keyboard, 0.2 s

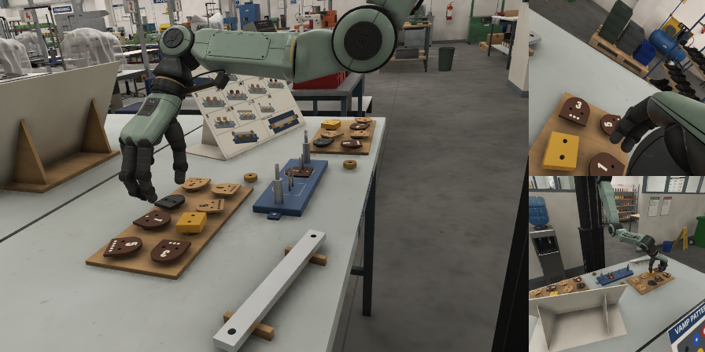R -208 278 681, 1 100 0, -54 1 -84, 62, tips 19 16 149, 31 97 150, 8 97 150, -13 49 80. Base. Camera 368, -3 38 93, 100 7 0

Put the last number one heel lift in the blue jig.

> a14 f11 s8 q4
